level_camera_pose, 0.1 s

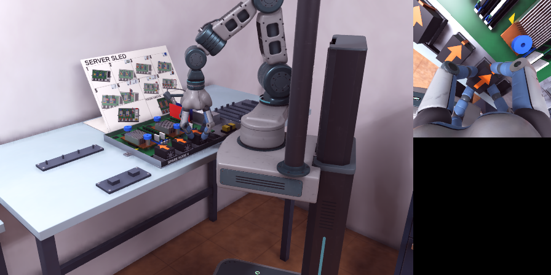R -36 528 1294, 0 100 -1, 69 0 72, 34, tips 0 -25 156, 36 0 157, 0 28 156, -36 0 157. Base. Camera 584, 0 39 92, 100 0 0
R491632573500600499569500572034t500500500i500500500m500500500r500500500 B500500500

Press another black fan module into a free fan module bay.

R491633573500600499569500572019t500515493i475500489m500476488r525500490
